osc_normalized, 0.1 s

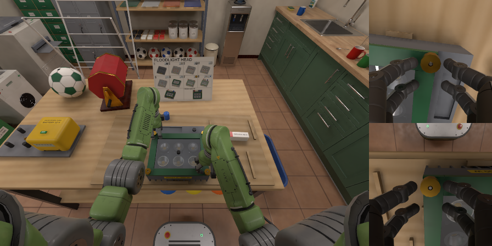R 372 -103 121, -1 0 -100, -3 100 0, 35, tips 19 -25 146, 18 25 147, -18 25 147, -18 -25 146. L 565 146 122, 0 0 -100, 99 10 0, 35, tips 18 25 147, 18 -25 147, -18 -25 147, -18 24 146. Base. Head 0 52. Camera 109 0 784, 62 0 -79, 0 -100 0

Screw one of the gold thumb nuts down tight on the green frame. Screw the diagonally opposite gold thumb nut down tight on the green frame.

[-0.011, 0.022, 0.000, -0.002, -0.006, 0.358, 0.45, 0.000, 0.000, 0.000, 0.000, 0.000, 0.000, 0.000, 0.000, 0.000, 0.000, 0.000, 0.000, 0.023, 0.013, 0.000, 0.001, 0.000, 0.350, 0.44, 0.000, 0.000, 0.000, 0.000, 0.000, 0.000, 0.000, 0.000, 0.000, 0.000, 0.000, 0.000, 0.000, 0.000, 0.000, 0.000, 0.000]
